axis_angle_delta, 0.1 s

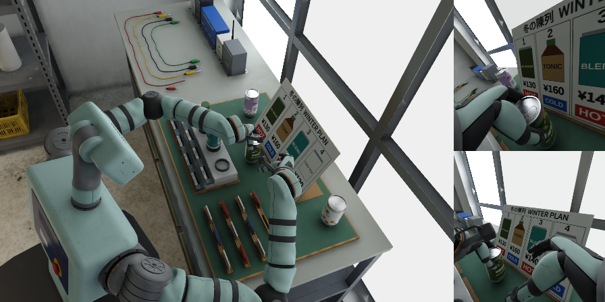R 618 -111 176, 0 71 -70, 100 0 0, 76, tips 13 -5 104, 18 84 105, 4 83 106. L 662 17 107, 23 -25 -94, -73 -68 0, 49, tips 14 -12 105, 17 -76 107, 3 -71 105. Base. Camera 54 -563 1089, 41 48 -78, 80 -60 4

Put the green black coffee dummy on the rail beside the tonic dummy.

right position: 0.0 0.0 0.0; gripper: 7.6; thumb: 0.0 0.0 0.0; index: 0.0 0.0 0.0; middle: 0.0 0.0 0.0
left position: 0.0 0.0 0.2; rotation: 0.25 -0.63 0.73 0.3; gripper: 3.4; thumb: 0.0 -1.3 -0.2; index: 0.0 0.0 0.0; middle: 0.0 1.1 -0.2
